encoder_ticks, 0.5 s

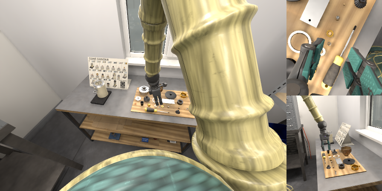R joints 146 -11 -4 125 -10 -25 114, 584 -265 117, -5 -27 -96, -98 21 -1, 48. Torso joints 614. Camera 130 -21 666, 69 -18 -70, -26 -97 0
3711,1925,2000,3473,1935,1763,3342,48,614

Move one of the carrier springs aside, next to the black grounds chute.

3683,1933,1976,3467,1924,1779,3346,45,614
